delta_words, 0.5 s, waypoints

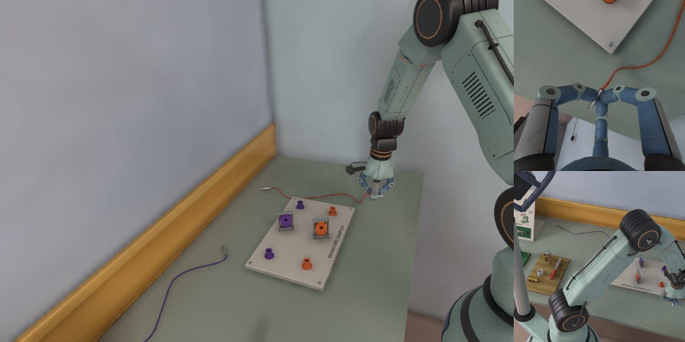R 310 595 877, -4 100 9, 35 -7 94, 3, tips 0 -11 131, 6 7 131, -5 7 131. Base. Camera 1460, -5 47 88, 100 10 0

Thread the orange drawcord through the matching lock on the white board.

R left 70 up 30 near 90 tipaway 6 ccw 39 tipright 2 close 3t500509495i492491491m508491492 B500500500
